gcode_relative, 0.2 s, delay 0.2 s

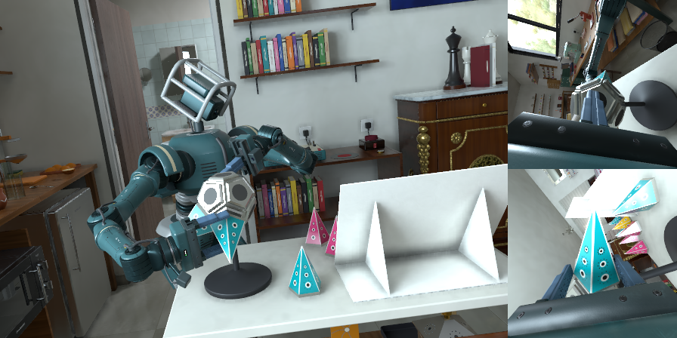R 560 -395 183, 41 91 11, -21 21 -95, 74. L 431 -256 276, 0 -94 -33, 1 33 -94, 0. Base. Camera 1257 -994 512, -68 70 -21, 73 67 -12

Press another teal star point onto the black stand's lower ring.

T1 G91 G1 X-6.2 Y5.6 Z4.0 A0.0 B0.0 C-0.5 S64.7
T2 G91 G1 X8.2 Y-9.1 Z-6.4 A0.0 B0.0 C0.0 S0.5
